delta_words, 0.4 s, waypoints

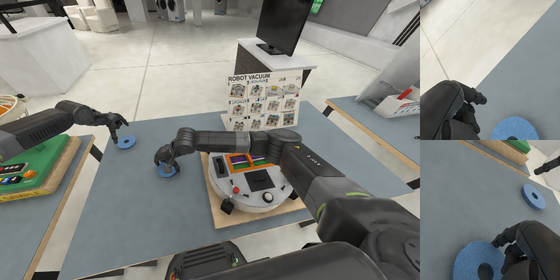R -180 543 322, 0 100 0, -95 0 30, 57, tips 15 -1 125, 15 98 125, 6 44 71, -10 40 62, -21 40 56. L -421 483 477, 0 100 0, -5 0 -100, 72, tips 15 12 123, 15 -106 124, 6 -43 74, -10 -40 66, -21 -39 59. Base. Head -11 46. Camera 1381, 1 75 67, 100 -1 0

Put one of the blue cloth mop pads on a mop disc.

R right 10 up 27 away 3 tipright 1 close 15t501516501i501485502m500500495r500500496l500500497 L right 0 tipaway 0t500500500i500501500m500500500r500500500l500500499 B500500500
